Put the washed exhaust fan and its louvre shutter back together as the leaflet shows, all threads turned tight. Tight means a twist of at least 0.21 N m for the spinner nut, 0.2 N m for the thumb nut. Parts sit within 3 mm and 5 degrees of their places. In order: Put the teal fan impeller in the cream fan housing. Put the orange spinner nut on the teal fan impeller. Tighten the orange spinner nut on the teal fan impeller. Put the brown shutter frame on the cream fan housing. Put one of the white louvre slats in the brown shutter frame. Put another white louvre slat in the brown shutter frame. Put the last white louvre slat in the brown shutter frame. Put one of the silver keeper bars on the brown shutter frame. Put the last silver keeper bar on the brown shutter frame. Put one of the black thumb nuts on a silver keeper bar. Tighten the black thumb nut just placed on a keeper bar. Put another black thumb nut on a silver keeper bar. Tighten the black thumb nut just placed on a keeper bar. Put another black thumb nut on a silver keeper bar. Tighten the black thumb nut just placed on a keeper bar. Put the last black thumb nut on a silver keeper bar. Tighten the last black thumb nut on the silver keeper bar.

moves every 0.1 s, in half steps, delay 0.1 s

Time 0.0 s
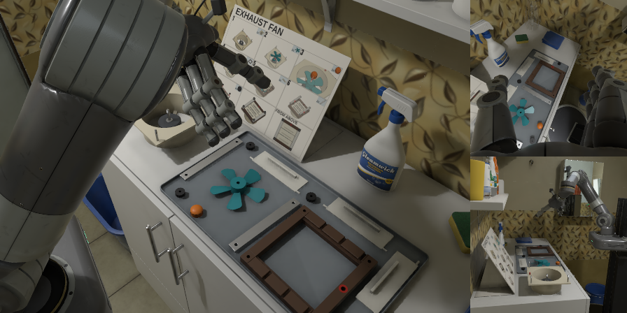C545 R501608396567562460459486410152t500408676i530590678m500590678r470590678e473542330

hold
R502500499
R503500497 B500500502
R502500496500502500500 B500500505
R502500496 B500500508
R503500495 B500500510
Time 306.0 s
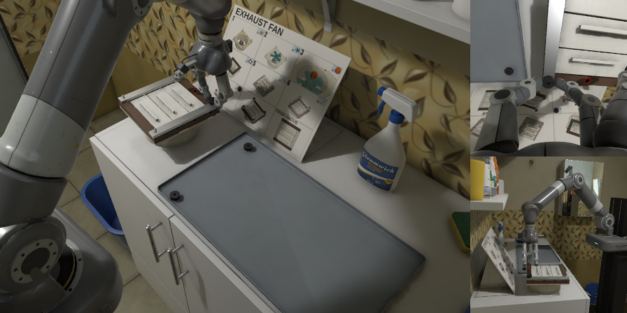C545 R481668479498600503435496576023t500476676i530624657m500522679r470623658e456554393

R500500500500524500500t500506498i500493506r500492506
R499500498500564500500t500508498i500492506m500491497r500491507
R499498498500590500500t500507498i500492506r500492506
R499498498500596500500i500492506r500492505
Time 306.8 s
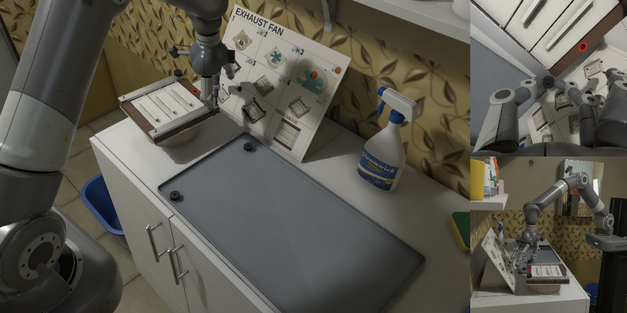C545 R481668479501600503536497593021t500477676i530608669m500521678r470605671e446552397

R498500501499598498500i500492505
R500500500502596499500i500491504r500497501
R500498500502598499500i500493504r500497501
R498498501500598500500
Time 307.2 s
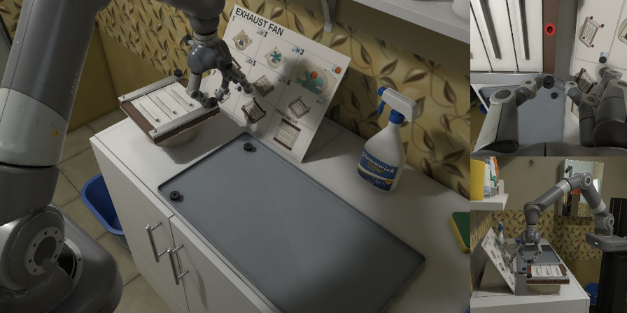C545 R481668479503600502590496543021t500477676i530598675m500521678r470599675e439552400

R498500501500598500500i500497501r500496501
R500500500500598500500
R500498500500598500500
R500500500500596500500
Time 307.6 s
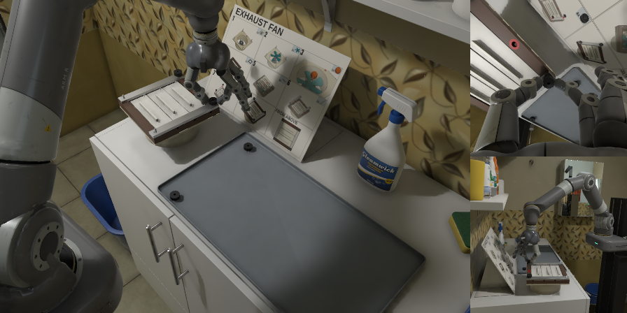C545 R481668479503600499597497478021t500477676i530594676m500521678r470595676e434554403

R500500500500596500500
R500498500500598500500
R500498500499598498500
R500500500499598498500
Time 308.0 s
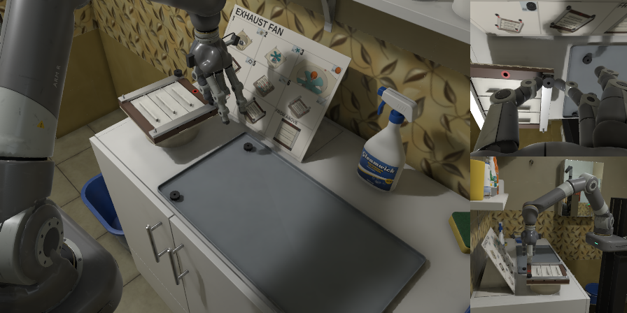C545 R481668479501600497548497412021t500477676i530594676m500521678r470594676e428558408

R500498500502598499500
R500498500502598499500
R500498500500596500500
R500500500500596500500
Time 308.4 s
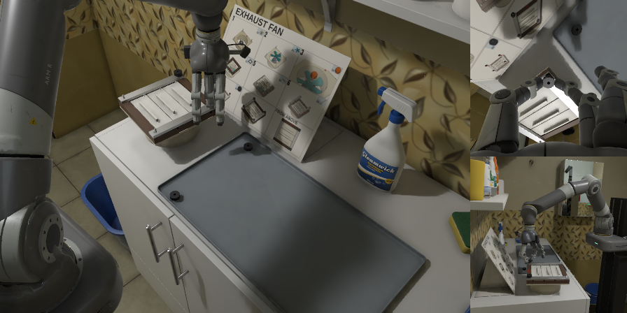C545 R481668479499600497474497403021t500477676i530594676m500521678r470594676e422562411

R500500500500576500500
R500498500500536500500
hold
hold
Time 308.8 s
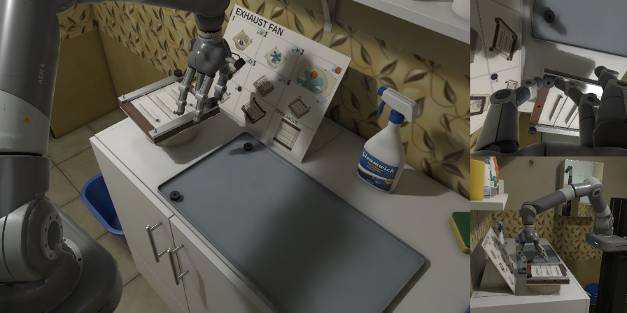C545 R481668479498600497435497424021t500477676i530594676m500521678r470594676e420564413

R500498500t500505499m500493498
R500496500t500502499m500497499
R500492500t500499500m500501500
R500490500500498500500t500498500m500502500
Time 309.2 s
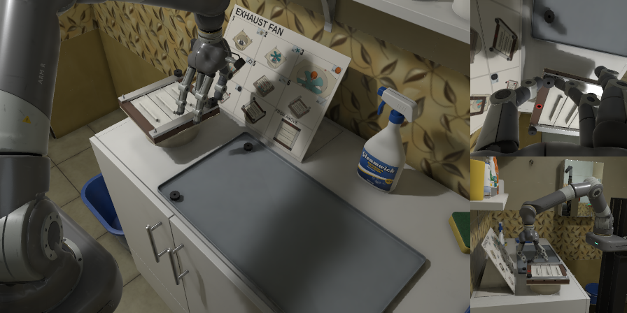C545 R481667479498600497436496423022t500476676i530594676m500522679r470594676e420563413

R500488500500488500500t500496500m500503500
R500492500500472500500t500495500m500504500
R500496500500440500500t500495500i500514493m500505500r500514493
R500498497500412500500i500520489r500520489
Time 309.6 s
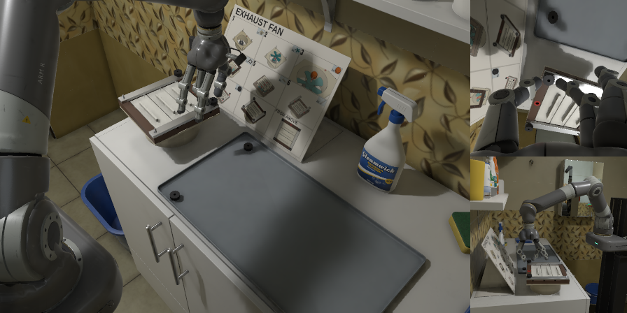C545 R481665479498600497450497414029t500473676i530594676m500525679r470595676e422561411

R502500499500398500500
R500500500500396500500i500518488r500517488
R500500500500396500500i500513491r500511491
R499500498500396500500i500509493r500509493
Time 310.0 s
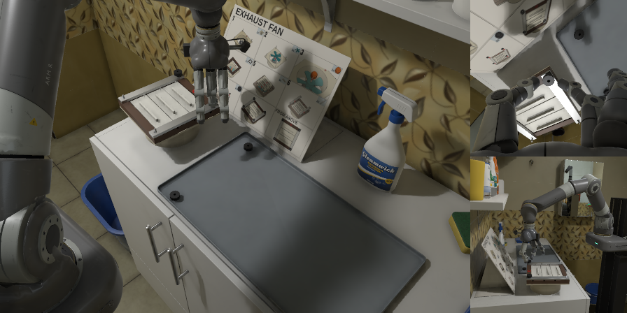C545 R481665479501600497525497403034t500470676i530618663m500528679r470617663e427558408

R500498500500396500500i500504497r500505496
R500498500500396500500i500502498r500503498
R499500498500396500500
R499500498500396500500
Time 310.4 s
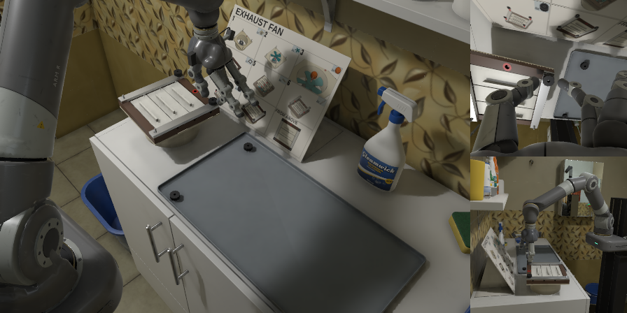C545 R481665479504600498587496451034t500470676i530624658m500528679r470624657e432554403

R500500500500396500500
R502500499498396501500
R500500497498398501500
R500498497500398500500
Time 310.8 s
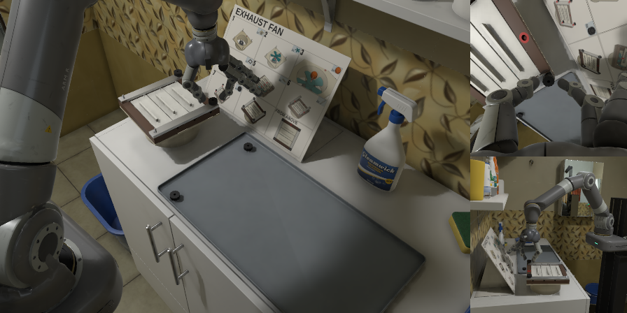C545 R481666479504600501596496529034t500470676i530625657m500528679r470624657e439552399

R502498499500396500500
R500500500500396500500
R500502500500398503500
R502500499498396501500
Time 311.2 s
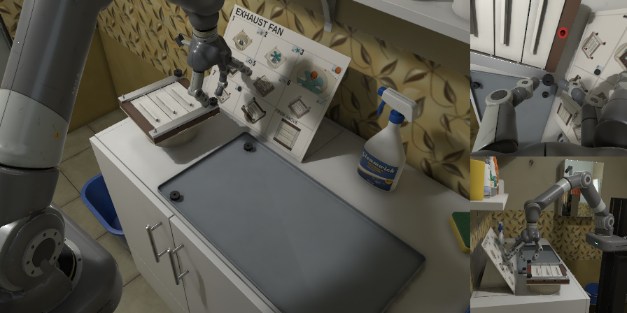C545 R481665479502600503545496589034t500470676i530625657m500528679r470624657e446551396

R502500499500398500500
R500500500500400500500
R502500499500402500500
R503500500500402500500
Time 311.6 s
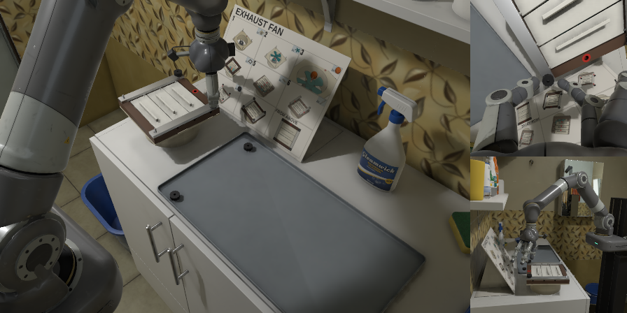C545 R481665479500600503469497595034t500470676i530625657m500528679r470624657e453552393

R501498502498402501500
R500498500498402501500
R500502500500400500500
R501500502500400500500
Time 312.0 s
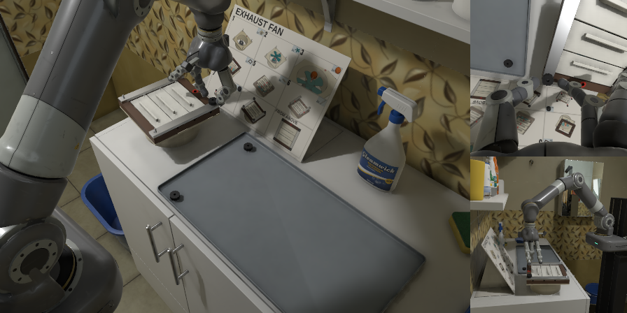C545 R481665479497600501412497547034t500470676i530625657m500528679r470624657e459554392

R501500502500402500500
R500502500500402500500
R500504500500416500500
R500506500500440500500
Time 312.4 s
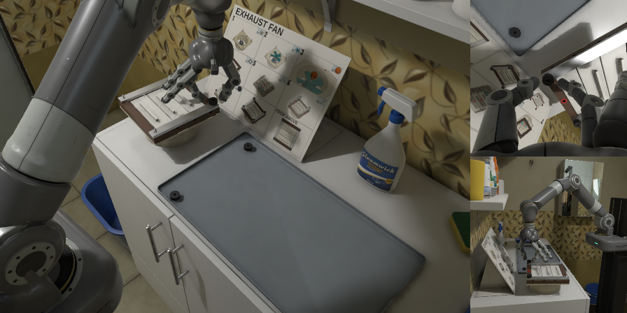C545 R481665479497600499402497482034t500470676i530625657m500528679r470624657e463556391

R500510500500464500500t500506500m500494500
R500510500500480500500
R500506500500490500500t500506500m500494500
R500502500500496500500t500506500m500494500
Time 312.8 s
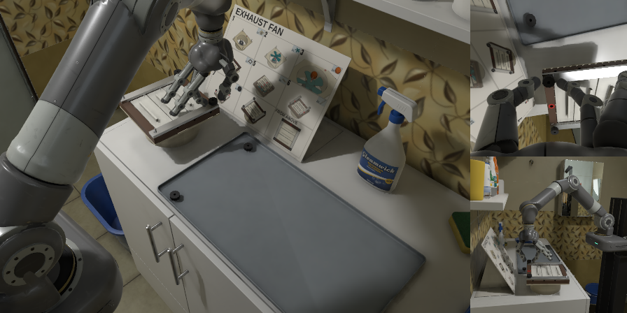C545 R481667479497600498413497450026t500474676i530625657m500523679r470624657e465558391

R500500500500522500500t500503499i500499501m500495498r500499501
R500500500500566500500t500505498i500494505m500491497r500494505
R499500498500594500500t500506497i500493506m500490496r500493506
R499498498500602500500t500507498i500493506m500490497r500492506
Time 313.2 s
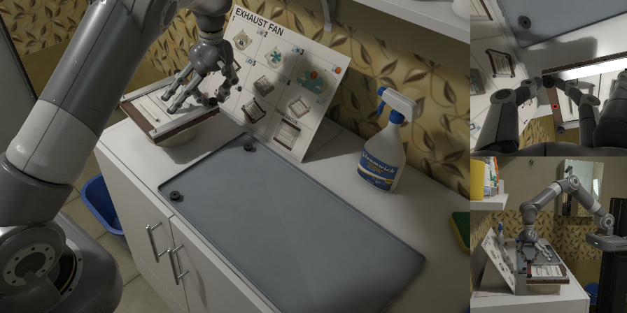C545 R481668479497600499402497480021t500477676i530622659m500521678r470622660e463557392

R499498498500604500500i500492506r500492506
R500498500500604500500i500492506r500492506
R500498500500602500500i500492506r500492505
R499498498500602500500i500492505r500492505
